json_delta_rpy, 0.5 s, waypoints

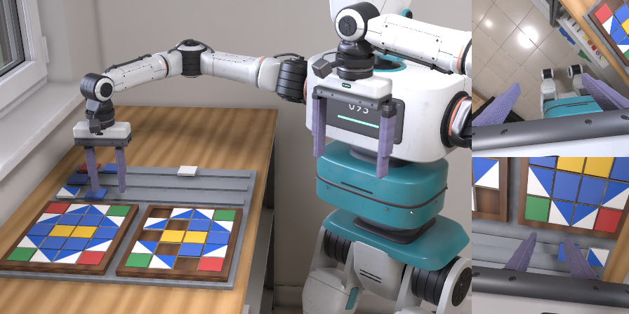R 413 -542 66, 0 1 -100, 60 -80 -1, 57. L 295 79 283, 0 0 -100, 0 -100 0, 128. Base. Camera 1230 681 787, -66 -63 -41, -68 73 -2

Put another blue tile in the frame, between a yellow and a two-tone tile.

{"right": {"position": {"x": -1.2, "y": -61.9, "z": -13.1}, "rotation": {"roll": -0.5, "pitch": -0.1, "yaw": 0.2}}, "left": {"position": {"x": 0.1, "y": 0.1, "z": 0.0}}}
